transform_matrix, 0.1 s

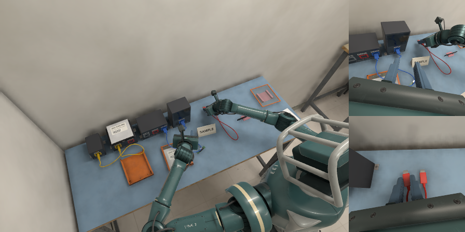R 666 17 46, 61 16 -78, 25 -97 -1, 16. L 473 239 223, 71 -42 -57, -51 -86 1, 34. Base. Camera -18 480 1196, 52 -19 -83, -40 -92 -4
right matrix: 0.755 0.249 0.606 0.666 0.189 -0.969 0.162 0.017 0.628 -0.008 -0.779 0.046; gripper: 0.016
left matrix: 0.496 -0.505 0.706 0.473 -0.285 -0.863 -0.417 0.239 0.820 0.005 -0.572 0.223; gripper: 0.034
base: 0.000 0.000 0.000

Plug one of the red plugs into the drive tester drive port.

right matrix: 0.742 0.306 0.596 0.649 0.233 -0.952 0.199 0.009 0.628 -0.008 -0.778 0.099; gripper: 0.000
left matrix: 0.496 -0.505 0.706 0.473 -0.286 -0.863 -0.417 0.239 0.820 0.005 -0.572 0.223
